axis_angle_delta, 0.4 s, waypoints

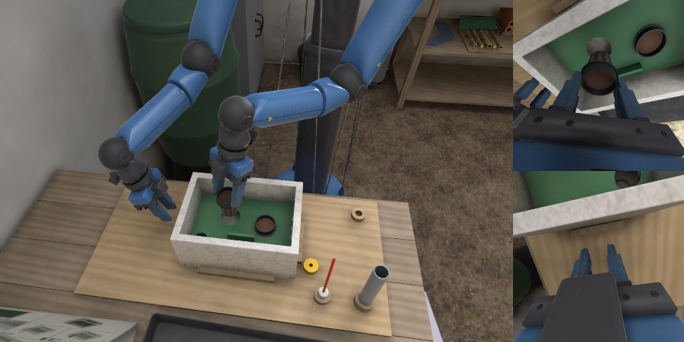R 591 -245 98, -7 30 -95, 97 24 0, 28. L 538 -86 183, 23 -8 -97, 35 94 1, 52. Base. Camera 968 183 850, -60 -26 -76, -38 93 -2

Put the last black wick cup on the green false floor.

right position: 0.0 0.0 0.0
left position: -0.3 -0.3 -1.3; rotation: -0.42 0.58 -0.70 0.5; gripper: 5.0
base: 0.0 0.0 0.0
